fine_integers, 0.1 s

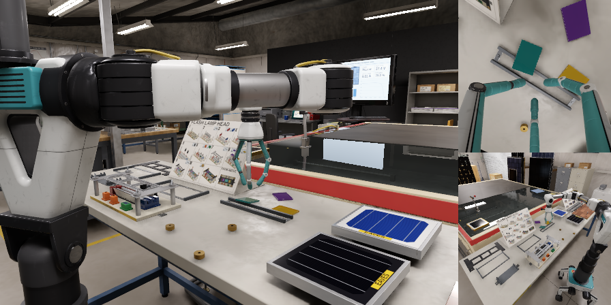R 540 -275 89, 0 0 -100, -37 -93 1, 39, tips 0 -26 199, 22 13 199, -23 13 199. Base. Camera -424 -527 374, 93 32 -18, 32 -95 -2
53993,-27459,8915,30797,-5952,-35,3949,0,-2618,19927,2240,1329,19925,-2279,1295,19939,0,0,0

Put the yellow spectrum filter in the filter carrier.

54244,-28981,8579,30960,-5077,-50,4086,0,-2780,19929,2403,1393,19929,-2446,1395,19938,7,0,1
